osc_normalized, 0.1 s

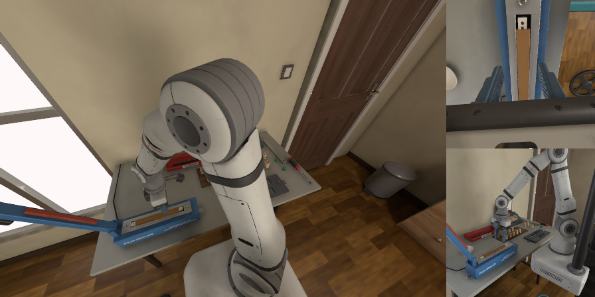R 359 252 148, 1 3 -100, -100 -8 -1, 49. Base. Camera 2 123 724, 70 -24 -67, -33 -94 0

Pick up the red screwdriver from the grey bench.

[0.023, -0.172, 0.002, 0.018, 0.015, 0.091, 0.19, 0.000, 0.000, 0.000]
